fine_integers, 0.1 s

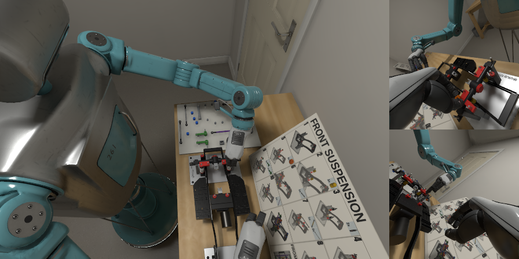R 529 -206 146, 35 44 -82, 29 78 55, 12, tips 15 33 124, 21 60 125, 4 60 125. L 483 -5 114, 0 -3 -100, 20 98 -3, 3, tips 17 -33 125, 16 -58 125, 6 -44 64. Base. Camera 405 -289 732, -6 55 -83, 100 3 -6
52867,-20621,14568,5657,27097,7665,1208,1480,3282,12427,2145,5968,12514,411,6013,12500,48341,-480,11449,3197,31188,-463,316,1652,-3302,12464,1608,-5796,12550,632,-4441,6393,0,0,0

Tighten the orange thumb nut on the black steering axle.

52870,-20633,14564,5657,27096,7672,1189,1497,3286,12377,2150,5988,12520,413,6033,12509,48348,-484,11361,4556,31032,-467,0,1554,-3800,12346,1691,-5326,12419,630,-4428,6483,7,15,0
